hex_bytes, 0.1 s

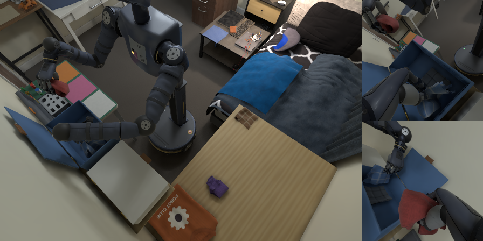R -675 806 579, -8 93 -37, -17 -38 -91, 18, tips 14 32 125, 21 65 125, 4 64 125, -13 59 122, -28 61 110. L -494 885 335, 14 97 -20, 56 -25 -79, 0, tips 14 -38 125, 23 -51 126, 5 -52 127, -12 -44 120, -27 -49 109. Base. Camera 1310, -3 90 44, 100 3 0

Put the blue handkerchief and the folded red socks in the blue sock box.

800800800800800800D7B8008008008008008008008008008008008008008008007FB7F38157E87E388EFFF800800800800800800800800800800800800800800800800800800
